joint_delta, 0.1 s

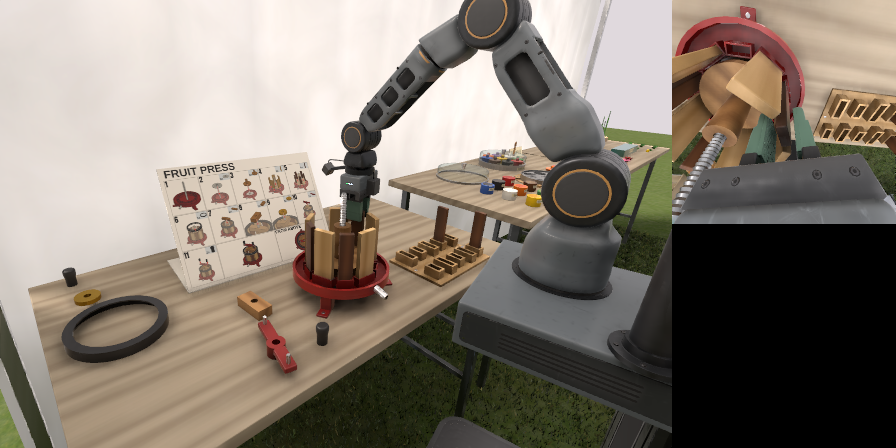R joints 3 31 106 0 43 -8, 504 -24 171, -1 0 -100, 8 -100 0, 24. Torso joints 519. Base. Camera 58 719 500, 52 -76 -38, -82 -58 3

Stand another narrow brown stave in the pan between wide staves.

R500477498500525500500 B500500500
